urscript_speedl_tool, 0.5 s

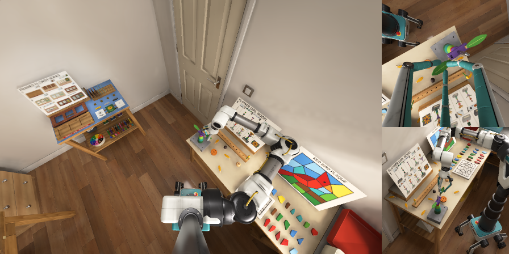R 127 900 435, -12 98 16, 32 -11 94, 19, tips 0 -19 199, 9 5 196, -16 9 199. Base. Camera 1155, 0 87 49, 100 0 0

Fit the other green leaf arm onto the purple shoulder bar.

speedl(in_tool([0.007, 0.005, 0.007, 0.00, 0.03, -0.05]), a=5)
rq_move(250)
set_thumb([0.000, 0.000, 0.000])
set_index([0.000, 0.000, 0.000])
set_middle([0.003, 0.001, -0.002])
set_base([0.000, 0.000, 0.000])
